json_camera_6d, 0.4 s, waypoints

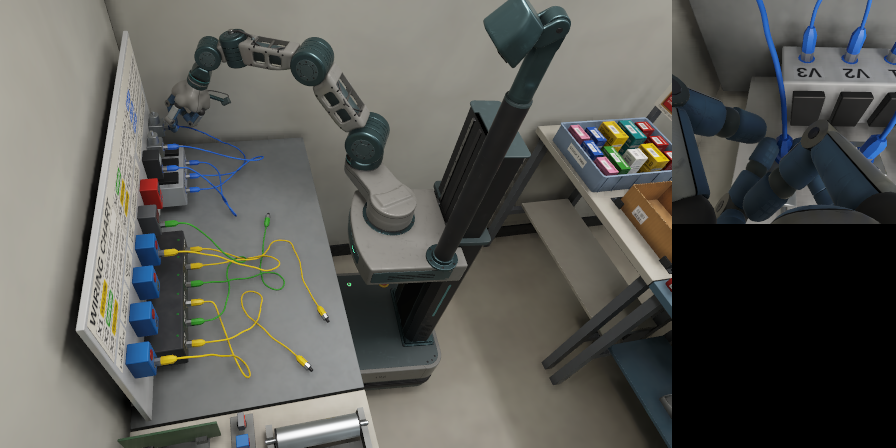R -474 -297 1365, -51 62 60, -43 42 -80, 33, tips 0 -31 128, -24 0 98, 0 21 155, -20 0 154. Base. Camera 1916, 10 -63 -77
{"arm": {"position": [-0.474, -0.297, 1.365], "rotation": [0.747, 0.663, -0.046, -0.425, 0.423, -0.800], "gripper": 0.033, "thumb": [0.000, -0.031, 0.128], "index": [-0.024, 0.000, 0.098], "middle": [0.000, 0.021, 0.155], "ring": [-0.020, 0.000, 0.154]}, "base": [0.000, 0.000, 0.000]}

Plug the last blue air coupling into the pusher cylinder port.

{"arm": {"position": [-0.475, -0.296, 1.364], "rotation": [0.747, 0.664, -0.046, -0.426, 0.423, -0.800], "gripper": 0.039, "thumb": [0.000, -0.031, 0.128], "index": [-0.023, 0.000, 0.098], "middle": [0.000, 0.026, 0.154], "ring": [-0.025, 0.000, 0.153]}, "base": [0.000, 0.000, 0.000]}
